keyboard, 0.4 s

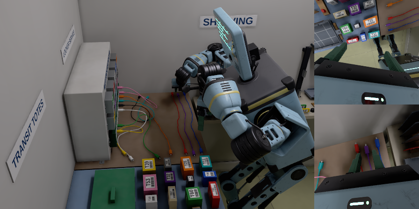R 136 994 1752, -4 82 57, 100 1 6, 32. L 189 722 1031, 0 100 1, 41 -1 91, 110. Base. Camera 1056, 0 53 85, 100 1 0

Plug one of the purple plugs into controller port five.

R> a1 f37 w19 l1
